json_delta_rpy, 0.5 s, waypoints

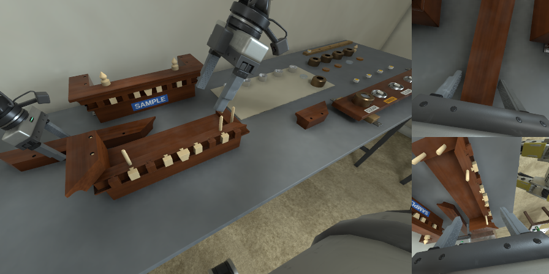R 400 -171 1030, 0 47 -88, -100 0 0, 80. L 605 221 830, -2 -34 -94, -100 4 0, 76. Base. Head -24 46. Camera 114 -33 1228, 64 -28 -72, -41 -91 0

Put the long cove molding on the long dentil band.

{"right": {"position": {"x": 0.0, "y": -0.1, "z": 0.0}}, "left": {"position": {"x": -0.1, "y": -0.2, "z": 2.4}, "rotation": {"roll": 0.0, "pitch": 0.0, "yaw": -0.1}, "grip": 0.45}, "base": {"forward": -0.2, "left": 0.0, "turn_left": 0.0}, "head": {"pan": 0.1, "tilt": 0.0}}
